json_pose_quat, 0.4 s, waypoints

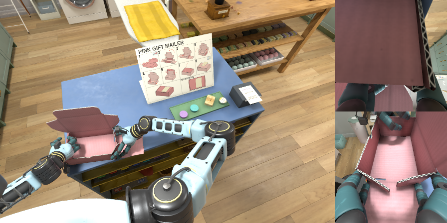R 423 -85 829, 6 76 -65, 100 -7 1, 112, tips 18 -66 130, 19 83 120, -19 62 133, -19 -58 134. L 481 107 854, 79 -9 -60, 9 100 -4, 15, tips 19 27 133, 19 -4 123, -19 2 124, -19 44 132. Base. Camera 26 -212 1627, 53 -17 -83, -27 -96 2
{"right": {"position": [0.423, -0.085, 0.829], "rotation": [0.283, -0.664, -0.619, -0.310], "gripper": 0.112, "thumb": [0.018, -0.066, 0.130], "index": [0.019, 0.083, 0.120], "middle": [-0.019, 0.062, 0.133], "ring": [-0.019, -0.058, 0.134]}, "left": {"position": [0.481, 0.107, 0.854], "rotation": [0.445, 0.030, 0.894, -0.038], "gripper": 0.015, "thumb": [0.019, 0.027, 0.133], "index": [0.019, -0.004, 0.123], "middle": [-0.019, 0.002, 0.124], "ring": [-0.019, 0.044, 0.132]}, "base": [0.000, 0.000, 0.000]}

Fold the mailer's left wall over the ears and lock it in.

{"right": {"position": [0.422, -0.087, 0.823], "rotation": [0.282, -0.666, -0.620, -0.305], "thumb": [0.018, -0.063, 0.132], "index": [0.019, 0.078, 0.124], "middle": [-0.019, 0.063, 0.133], "ring": [-0.019, -0.063, 0.132]}, "left": {"position": [0.481, 0.110, 0.859], "rotation": [0.439, 0.026, 0.897, -0.038], "thumb": [0.019, 0.028, 0.132], "index": [0.019, -0.003, 0.123], "middle": [-0.019, 0.009, 0.122], "ring": [-0.019, 0.044, 0.131]}}
